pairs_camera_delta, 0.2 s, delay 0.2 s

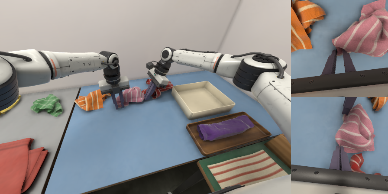R 7 2 619, -39 75 54, -39 -66 64, 2. L -143 49 582, 0 74 67, 93 -25 28, 21. Base. Head -15 42. Camera 439, 0 -74 -67

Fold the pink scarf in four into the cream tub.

R: position x=+0 y=+0 z=+1 grip=-2 | L: position x=+0 y=+2 z=+1 rotation rx=+0.1 ry=+0.0 rz=+0.0 grip=-6 | base forward=+0 left=+0 turn_left=+0.0 | head pan=-0.1 tilt=+0.0
